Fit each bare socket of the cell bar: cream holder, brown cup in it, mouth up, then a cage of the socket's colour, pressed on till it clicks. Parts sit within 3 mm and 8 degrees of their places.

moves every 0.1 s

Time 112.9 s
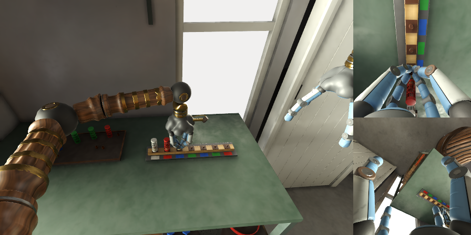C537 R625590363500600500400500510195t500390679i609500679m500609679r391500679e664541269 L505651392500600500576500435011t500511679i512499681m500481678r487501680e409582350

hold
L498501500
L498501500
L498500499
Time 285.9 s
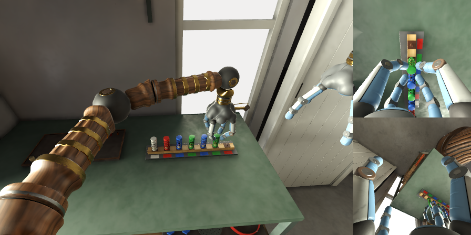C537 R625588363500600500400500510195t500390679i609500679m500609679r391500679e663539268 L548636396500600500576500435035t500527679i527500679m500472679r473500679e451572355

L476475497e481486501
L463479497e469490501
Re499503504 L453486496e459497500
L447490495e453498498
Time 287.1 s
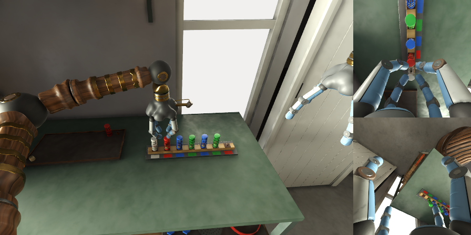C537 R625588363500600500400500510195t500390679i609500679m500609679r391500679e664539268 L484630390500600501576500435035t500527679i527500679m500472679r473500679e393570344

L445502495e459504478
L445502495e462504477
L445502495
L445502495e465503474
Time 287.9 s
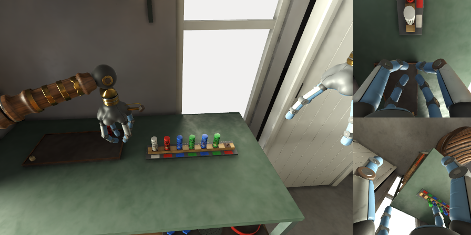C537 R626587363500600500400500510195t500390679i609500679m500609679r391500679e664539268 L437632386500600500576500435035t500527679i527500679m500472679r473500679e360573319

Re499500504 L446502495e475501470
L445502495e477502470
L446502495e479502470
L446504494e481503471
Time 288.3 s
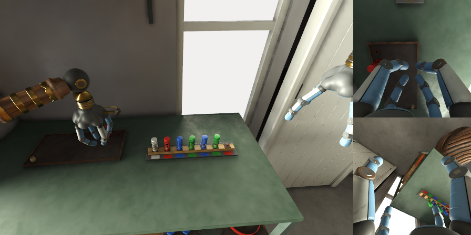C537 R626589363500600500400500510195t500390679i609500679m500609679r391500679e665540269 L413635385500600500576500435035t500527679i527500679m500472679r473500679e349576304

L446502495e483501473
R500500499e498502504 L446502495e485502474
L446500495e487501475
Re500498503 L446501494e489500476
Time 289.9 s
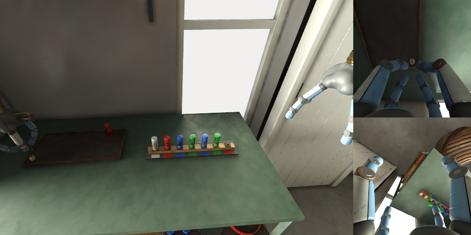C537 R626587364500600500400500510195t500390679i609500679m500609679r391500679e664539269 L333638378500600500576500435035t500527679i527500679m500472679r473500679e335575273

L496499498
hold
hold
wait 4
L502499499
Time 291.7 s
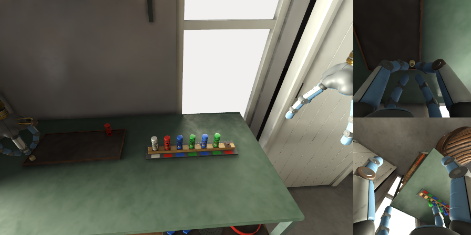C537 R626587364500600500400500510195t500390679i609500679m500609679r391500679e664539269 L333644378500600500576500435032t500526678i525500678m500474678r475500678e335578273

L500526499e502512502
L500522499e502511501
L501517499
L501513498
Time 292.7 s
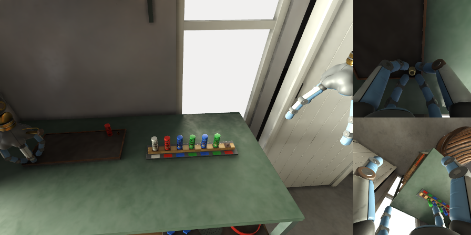C537 R626587364500600500400500510195t500390679i609500679m500609679r391500679e665539269 L333657378500600500576500435032t500526678i526500679m500474679r474500679e336585273

hold
Lt500496500i495500500m500504500r505500500
Lt500496500i495500500m500505500r505500500
Lt500496500i495500500r505500500
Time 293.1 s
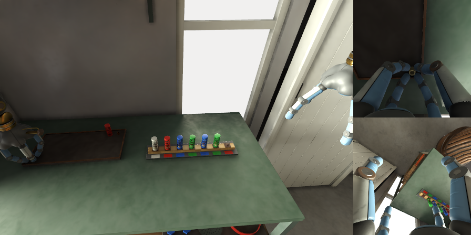C537 R626587364500600500400500510195t500390679i609500679m500609679r391500679e665539269 L333657378500600500576500435022t500520679i520500679m500479679r480500679e336585273

Lt500496500i495500500m500505500r505500500
Lt500496500i495500500m500505500r505500500
Lt500496500i499500500m500505500r501500500
Lt500499500i498500499m500501499r502500499
Lt500497498i492500496m500507496r508500496
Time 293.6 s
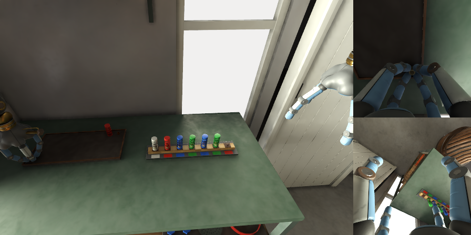C537 R626588364500600500400500510195t500390679i609500679m500609679r391500679e664539269 L332656378500600500576500435015t500517679i518500679m500482679r482500680e336585273

Lt500493495i486500492m500512492r514500492
Lt500490494i484500491m500515491r516500491
Lt500491495m500514492
hold
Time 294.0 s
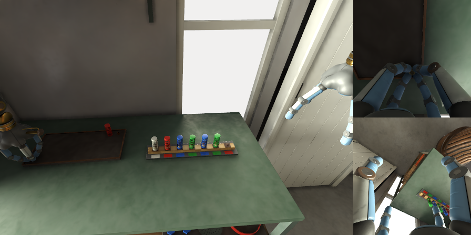C537 R626588364500600500400500510195t500390679i609500679m500609679r391500679e665539269 L333657378500600500576500435012t500516678i516500679m500484678r484501679e336585273

Lm500513493
hold
hold
L500494499
L502489499
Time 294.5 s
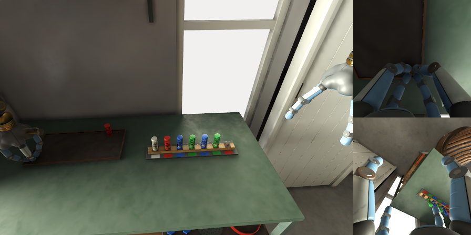C537 R626587364500600500400500510195t500390679i609500679m500609679r391500679e665539269 L333656378500600500576500435012t500516678i516500679m500484678r484501679e336584273

L510485500
L521484500
L534484502e501493507
L545486503e502493510
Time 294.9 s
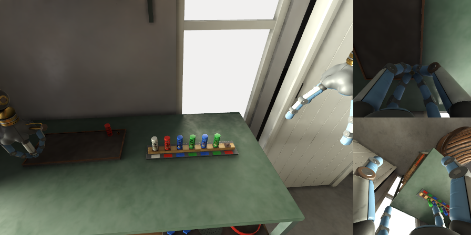C537 R626587364500600500400500510195t500390679i609500679m500609679r391500679e665539269 L341649379500600500576500435012t500516678i516500679m500484678r484501679e336581274

L552488504e504496513
L555489504e505497516
L555490503i485502491r515498491e506498519
L555491503e507500521
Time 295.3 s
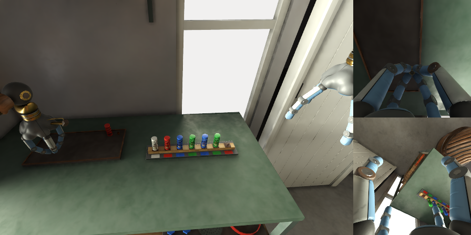C537 R626587364500600500400500510195t500390679i609500679m500609679r391500679e664539269 L364645381499600500576501435012t500516678i516500678m500484678r484501679e337580279

L555490504e509498524
L556491504e511498526
L555491504e512497528
L555492503e513499529
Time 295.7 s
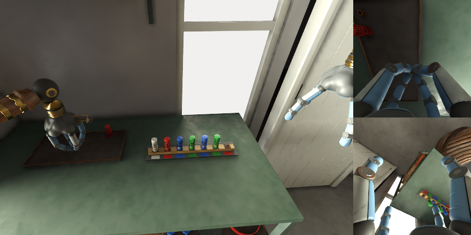C537 R626588364500600500400500510195t500390679i609500679m500609679r391500679e665540269 L388642383499600500576501435012t500516678i516500678m500484678r484500678e341579290

L555491503e515499531
L555489504e518497532
L555491504e521498535
L555492503i486500492r515499492e522496534
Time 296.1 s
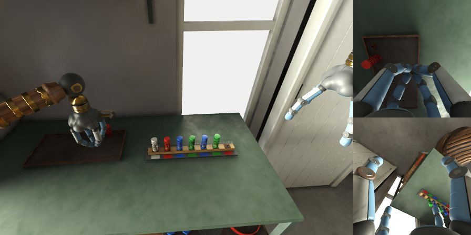C537 R626588363500600500400500510195t500390679i609500679m500609679r391500679e664540269 L413639385499600500576501435012t500516678i516500678m500484678r484500678e348578303

L555493503e524497535
L555490504e527496535
Re499502503 L555492503e529498535
L555490503e531495535
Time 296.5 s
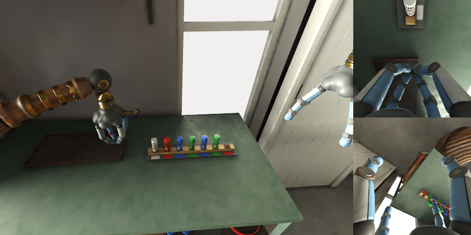C537 R626589363500600500400500510195t500390679i609500679m500609679r391500679e664540268 L437636387499600500576501435012t500516678i516500678m500484678r484500679e359576318

Re499504504 L555492503e534497534
L555489504e536495533
L554491503e538494532
L554494503e540497530
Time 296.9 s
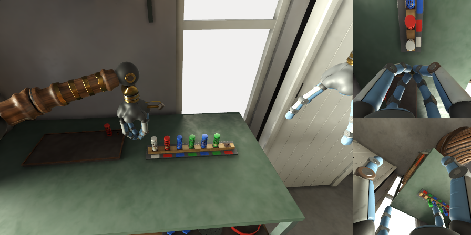C537 R626587363500600500400500510195t500390679i609500679m500609679r391500679e664539268 L461630389499600500576500435012t500516678i516500678m500484678r484500679e374571332

L554490504e542495529
L554491504e544495527
Re499499504 L554492503i486501492m501512494e545495525
L554492503e547495522
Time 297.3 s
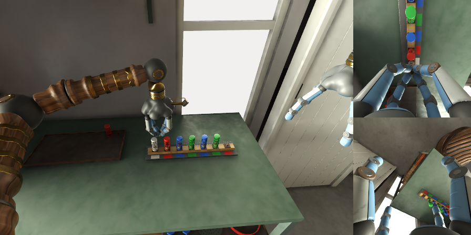C537 R625588363500600500400500510195t500390679i609500679m500609679r391500679e664540268 L482629390499600500576500435012t500516678i516500678m500484678r484500679e393570344

L554491503e548495520
L554490503e551494518
L553491503e551494515
L553493503e552497512
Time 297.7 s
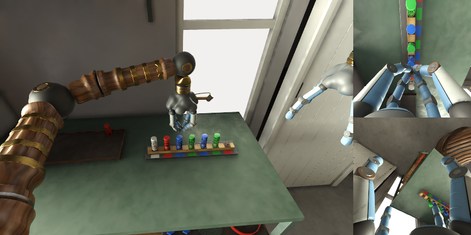C537 R625588363500600500400500510195t500390679i609500679m500609679r391500679e664539268 L507624392499600500576500435012t500515678i516500678m500483678r484500679e415566352

L554490504e554494510
L553491503e555495507
L553492503e556495504
L553496503e557498502
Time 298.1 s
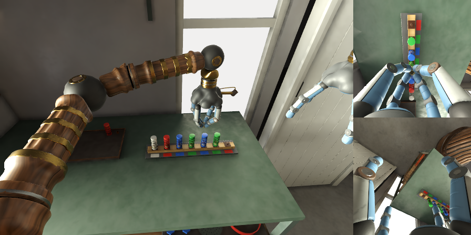C537 R625586363500600500400500510195t500390679i609500679m500609679r391500679e663538268 L534618395499600499576500435012t500515678i516500678m500483678r484500679e438561355

L553501504e558499499
L550512503
L543526502m499513493
L535534503
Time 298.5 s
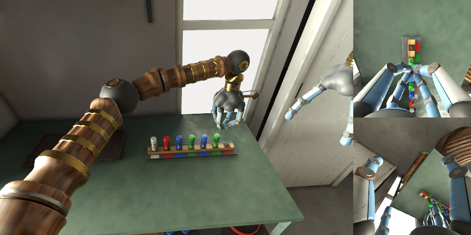C537 R625588363500600500400500510195t500390679i609500679m500609679r391500679e663539268 L556625397499600499576500435012t500515678i516500678m500483678r484500679e461565354

L523540502e528520495
L512541500e518520497
L504536499
L501529499
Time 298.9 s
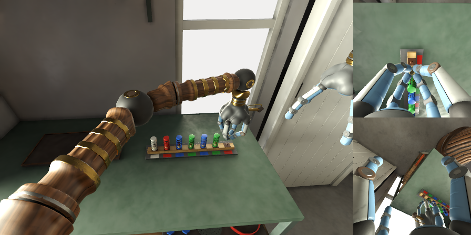C537 R625587363500600500400500510195t500390679i609500679m500609679r391500679e663539268 L564642397499600500576500435012t500515678i516500678m500484678r484500679e469573352

L500517500
L499511499
L499504499
hold
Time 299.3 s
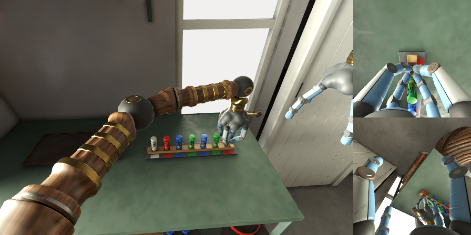C537 R625587363500600500400500510195t500390679i609500679m500609679r391500679e663539268 L564648397500600500576500435012t500515678i516500678m500484678r484500679e469577352

L498499499
hold
hold
hold
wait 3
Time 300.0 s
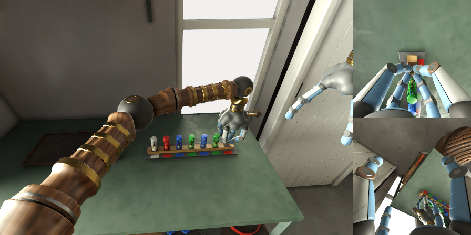C537 R625587363500600500400500510195t500390679i609500679m500609679r391500679e663539268 L564648397500600500576500435012t500515678i516500678m500484678r484500679e469577352

L497499499
hold
hold
hold
L499500499
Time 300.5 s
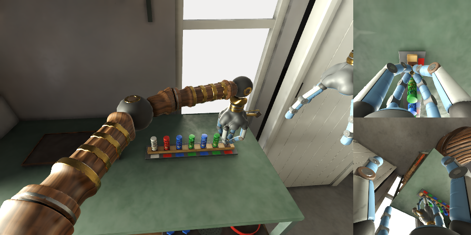C537 R625587363500600500400500510195t500390679i609500679m500609679r391500679e663539268 L564648397500600500576500435012t500515678i516500678m500484678r484500679e469577352

L498502498
L498504498t500491495m501513493
L498505499
L499504499
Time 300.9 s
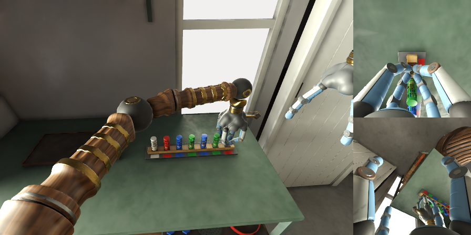C537 R625587363500600500400500510195t500390679i609500679m500609679r391500679e663539268 L563650397500600500576500435012t500515678i516500678m500483678r484500679e468578352

L499504499
L499505499
L499499499
hold
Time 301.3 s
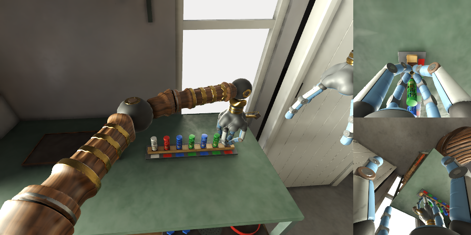C537 R625587363500600500400500510195t500390679i609500679m500609679r391500679e663539269 L564650398500600500576500435012t500515678i515500678m500483678r484500679e469578352

hold
hold
hold
hold
hold
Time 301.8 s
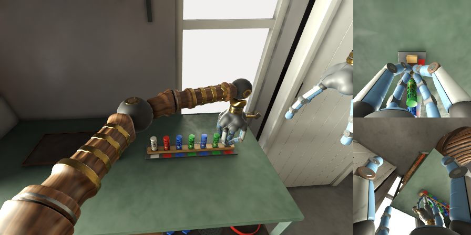C537 R625587363500600500400500510195t500390679i609500679m500609679r391500679e663539268 L564650397500600500576500435012t500515678i516500678m500483678r484500679e468578352

L499499499
hold
L500500498
hold
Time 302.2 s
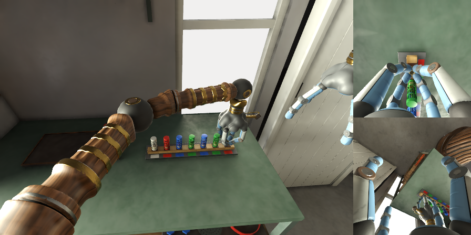C537 R625587363500600500400500510195t500390679i609500679m500609679r391500679e663539268 L564650397500600500576500435012t500515678i516500678m500483678r484500679e469578352

hold
hold
hold
L499500499
Lt500492495i487500493m500513492r516499491
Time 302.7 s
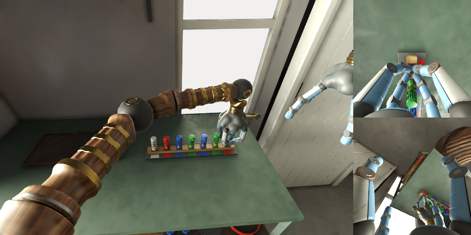C537 R625587363500600500400500510195t500390679i609500679m500609679r391500679e663539268 L564650397500600500576500435012t500515678i516500678m500483678r484500679e469578352

hold
hold
hold
L499499500
L499500502
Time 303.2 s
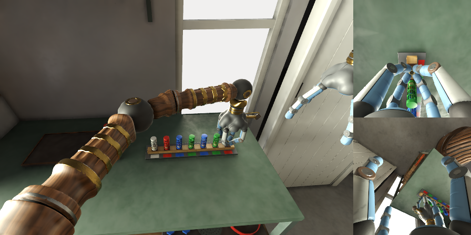C537 R625587363500600500400500510195t500390679i609500679m500609679r391500679e663539268 L564650397500600500576500435012t500515677i516500678m500484678r484500679e469579352

L498500501
L497500499
L497500498
L497500497
